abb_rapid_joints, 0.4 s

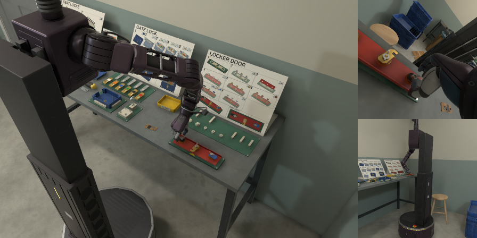R joints 62 33 -128 60 -64 66 21, 340 -263 842, 0 0 -100, -100 4 0, 18, tips 14 18 91, 14 61 92, 5 36 60, -9 33 52, -18 33 47. Torso joints 869. Base. Camera -398 -777 1803, 59 42 -68, 58 -81 0
MoveAbsJ [62.4,32.8,-128.1,60.4,-63.8,65.9,20.9], vmax, fine, tool0;
g_MoveTo 18.4;
Set_thumb [14.3,17.7,90.8];
Set_index [13.9,61.3,91.5];
Set_middle [5.3,36.3,59.7];
Set_ring [-8.6,33.1,51.7];
Set_little [-18.3,33.5,46.9];
Set_torso [869.4];
Set_base [0.0,0.0,0.0];

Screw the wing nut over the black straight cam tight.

MoveAbsJ [62.3,32.8,-128.0,60.3,-63.7,65.9,20.8], vmax, fine, tool0;
g_MoveTo 11.8;
Set_thumb [14.5,22.7,90.8];
Set_index [14.7,56.4,91.5];
Set_middle [5.3,36.4,62.4];
Set_ring [-8.6,33.2,55.3];
Set_little [-17.9,33.1,49.3];
Set_base [0.1,-0.1,0.0];
